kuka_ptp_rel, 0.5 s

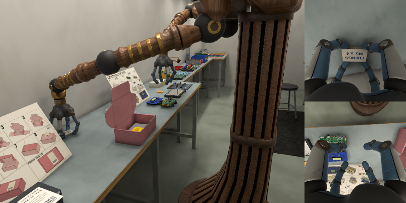R joints 49 109 -110 136 89 -63 38, 481 -182 1025, 0 0 -100, 70 71 0, 77, tips 0 -49 179, 48 0 179, 0 48 179, -49 0 179. L joints 31 74 -102 41 88 -70 -46, 864 392 817, 0 0 -100, -53 85 0, 69, tips 0 43 178, 45 1 178, -1 -45 178, -48 -1 178. Torso joints 391. Base. Camera -125 1203 1362, 43 -85 -31, -90 -44 -4

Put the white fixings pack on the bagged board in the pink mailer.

R: PTP_REL {A1 0.04, A2 0.03, A3 0.02, A4 0.10, A5 -0.04, A6 0.01, A7 0.07}
R: GRIP(68.4)
R: SET_thumb({thumb_x 0.0, thumb_y 5.3, thumb_z -1.1})
R: SET_index({index_x -7.4, index_y 0.0, index_z -2.1})
R: SET_middle({middle_x 0.0, middle_y -8.4, middle_z -2.1})
R: SET_ring({ring_x 7.9, ring_y 0.0, ring_z -1.9})
L: PTP_REL {A1 1.49, A2 1.23, A3 0.32, A4 3.22, A5 -0.44, A6 -1.18, A7 1.61}
L: GRIP(53.7)
L: SET_index({index_x 0.8, index_y -1.2, index_z 0.8})
L: SET_middle({middle_x 0.6, middle_y 1.0, middle_z -0.3})
L: SET_ring({ring_x -0.1, ring_y 1.5, ring_z 0.0})
